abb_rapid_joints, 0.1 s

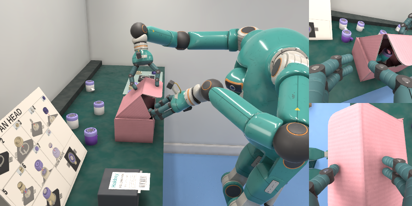R joints 91 38 -51 76 -79 92 -121, 518 -10 203, -17 41 -90, 98 0 -19, 77, tips 0 -48 146, 12 46 146, -12 48 147. L joints 30 75 -21 141 -144 50 -26, 468 189 182, 76 -42 -50, -34 -91 25, 26, tips 0 22 145, 12 -21 146, -12 -21 147. Torso joints 458. Base. Camera 445 1124 607, 3 -92 -39, -100 -4 2
T_ROB_R: MoveAbsJ [90.7,37.9,-50.6,75.5,-79.2,91.7,-120.9], vmax, fine, tool0;
T_ROB_R: g_MoveTo 77.3;
T_ROB_R: Set_thumb [0.0,-47.5,145.7];
T_ROB_R: Set_index [11.5,46.0,146.4];
T_ROB_R: Set_middle [-11.5,47.6,146.8];
T_ROB_L: MoveAbsJ [30.1,75.2,-21.2,141.0,-144.2,49.7,-25.5], vmax, fine, tool0;
T_ROB_L: g_MoveTo 26.1;
T_ROB_L: Set_thumb [0.0,22.0,145.5];
T_ROB_L: Set_index [11.5,-21.2,146.2];
T_ROB_L: Set_middle [-11.5,-21.0,146.8];
Set_torso [458.1];
Set_base [0.0,0.0,0.0];

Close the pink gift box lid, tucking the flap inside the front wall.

T_ROB_R: MoveAbsJ [90.0,38.6,-50.6,77.8,-80.1,90.5,-120.2], vmax, fine, tool0;
T_ROB_R: g_MoveTo 75.8;
T_ROB_R: Set_thumb [0.0,-47.4,145.7];
T_ROB_R: Set_index [11.5,46.2,146.7];
T_ROB_R: Set_middle [-11.5,44.5,146.7];
T_ROB_L: MoveAbsJ [29.0,76.6,-20.0,140.9,-143.2,48.3,-25.6], vmax, fine, tool0;
T_ROB_L: g_MoveTo 26.5;
T_ROB_L: Set_thumb [0.0,22.3,145.2];
T_ROB_L: Set_index [11.5,-21.4,146.1];
T_ROB_L: Set_middle [-11.5,-20.8,146.9];
Set_base [0.1,0.0,0.0];
